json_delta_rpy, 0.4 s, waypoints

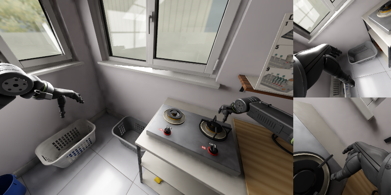R 701 -347 906, 0 1 -100, 100 -4 0, 49, tips 13 -3 104, 12 81 105, 5 36 62, -8 34 55, -18 32 50. L 387 417 1086, 0 0 -100, -100 0 0, 81, tips 13 10 103, 18 -89 104, 3 -90 105, -11 -90 102, -24 -88 86. Base. Camera 140 22 1368, 80 19 -56, 23 -97 0

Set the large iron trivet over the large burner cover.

{"right": {"position": {"x": 4.0, "y": -2.3, "z": -10.7}, "rotation": {"roll": -0.5, "pitch": -0.2, "yaw": 0.7}, "grip": 0.60, "index": {"index_x": 0.1, "index_y": -0.3, "index_z": 0.0}, "middle": {"middle_x": 0.0, "middle_y": 0.6, "middle_z": -0.1}, "ring": {"ring_x": -0.1, "ring_y": 0.1, "ring_z": -0.5}, "little": {"little_x": 0.2, "little_y": 0.0, "little_z": -0.2}}, "left": {"position": {"x": -0.5, "y": -0.2, "z": 0.3}}, "base": {"forward": 0.1, "left": -0.2, "turn_left": 0.0}}
